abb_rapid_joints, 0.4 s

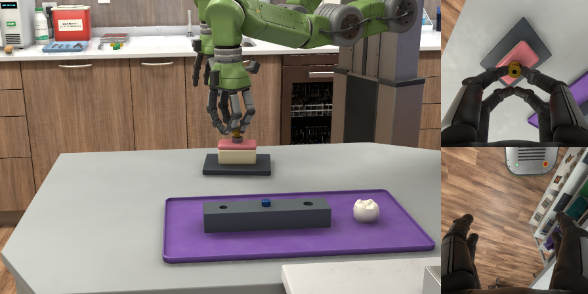R joints -9 -56 90 79 119 149 38, 357 -153 108, 0 0 -100, 0 100 0, 126, tips 18 -74 147, 18 74 147, -18 74 147, -18 -74 147. L joints 4 -16 87 35 52 -137 -27, 499 224 98, -3 0 -100, -25 97 1, 14, tips 19 15 146, 18 -15 147, -18 -6 143, -18 5 143. Torso joints 779. Base. Camera 1073 1292 449, -43 -85 -31, -89 46 -1
T_ROB_R: MoveAbsJ [-9.2,-56.2,90.4,78.9,118.9,149.1,38.2], vmax, fine, tool0;
T_ROB_R: g_MoveTo 126.1;
T_ROB_R: Set_thumb [18.4,-73.8,146.7];
T_ROB_R: Set_index [18.4,73.6,146.7];
T_ROB_R: Set_middle [-18.4,73.6,146.7];
T_ROB_R: Set_ring [-18.4,-73.6,146.7];
T_ROB_L: MoveAbsJ [3.5,-16.4,87.0,35.1,51.8,-137.3,-27.3], vmax, fine, tool0;
T_ROB_L: g_MoveTo 14.0;
T_ROB_L: Set_thumb [18.8,14.8,146.0];
T_ROB_L: Set_index [18.4,-15.2,146.7];
T_ROB_L: Set_middle [-18.4,-6.4,143.2];
T_ROB_L: Set_ring [-18.4,5.2,143.1];
Set_torso [779.1];
Set_base [0.0,0.0,0.0];

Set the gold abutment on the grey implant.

T_ROB_L: MoveAbsJ [3.5,-17.0,87.3,35.4,51.8,-137.3,-27.3], vmax, fine, tool0;
T_ROB_L: g_MoveTo 0.0;
T_ROB_L: Set_thumb [18.8,1.8,140.8];
T_ROB_L: Set_index [16.4,3.9,137.6];
T_ROB_L: Set_middle [-18.4,3.0,138.7];
T_ROB_L: Set_ring [-18.4,-4.2,138.7];
Set_base [0.1,0.0,0.0];
